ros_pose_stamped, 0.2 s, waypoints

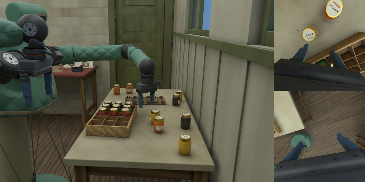R 485 -625 313, 0 0 -100, 0 -100 0, 110. L 778 -68 119, 0 0 -100, -70 -72 1, 70. Base. Camera 893 -1302 526, -13 96 -26, 99 14 0
right_pose: {position: {x: 0.4847, y: -0.6251, z: 0.3135}, orientation: {x: -1.000, y: 0.000, z: 0.002, w: 0.001}}
right_gripper: {position: 0.1100}
left_pose: {position: {x: 0.7777, y: -0.0678, z: 0.1193}, orientation: {x: 0.927, y: -0.375, z: -0.001, w: 0.003}}
left_gripper: {position: 0.0703}
base: {forward: 0.0000, left: 0.0000, turn_left: 0.000}

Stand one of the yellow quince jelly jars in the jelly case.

right_pose: {position: {x: 0.4845, y: -0.6252, z: 0.3136}, orientation: {x: -1.000, y: -0.001, z: 0.001, w: 0.001}}
left_pose: {position: {x: 0.8113, y: -0.0622, z: 0.1197}, orientation: {x: 0.927, y: -0.375, z: 0.002, w: 0.001}}
